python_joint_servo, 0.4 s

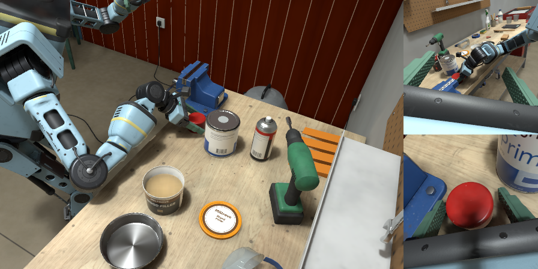R joints 50 49 -31 125 -160 79 52, 550 -304 926, 76 -7 -64, -11 -99 -2, 85. L joints 78 30 -24 114 -66 64 -50, 435 49 1221, -7 -100 -7, -91 9 -40, 110. Torso joints 427. Camera 275 -1130 1658, 25 70 -67, 96 -29 5
right.servo_j([0.878, 0.860, -0.543, 2.178, -2.786, 1.383, 0.912])
right.gripper.move(0.085)
left.servo_j([1.354, 0.522, -0.418, 1.989, -1.157, 1.113, -0.874])
left.gripper.move(0.110)
torso.move(0.427)

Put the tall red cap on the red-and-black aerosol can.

right.gripper.move(0.077)
